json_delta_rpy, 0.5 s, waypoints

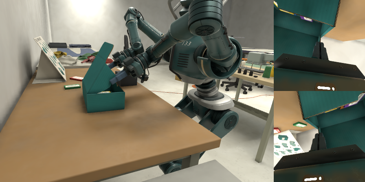R 495 -86 127, 85 -1 -52, 3 100 4, 2. L 489 125 128, 86 6 -51, -9 100 -3, 2. Base. Camera 619 817 319, -31 -90 -31, -95 31 4

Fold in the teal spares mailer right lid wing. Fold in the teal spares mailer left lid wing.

{"right": {"position": {"x": -6.7, "y": 0.9, "z": -17.4}, "rotation": {"roll": 0.2, "pitch": -9.7, "yaw": -0.3}, "grip": 0.00}, "left": {"position": {"x": -7.3, "y": -1.6, "z": -18.2}, "rotation": {"roll": 0.3, "pitch": -10.0, "yaw": -0.1}, "grip": 0.00}}
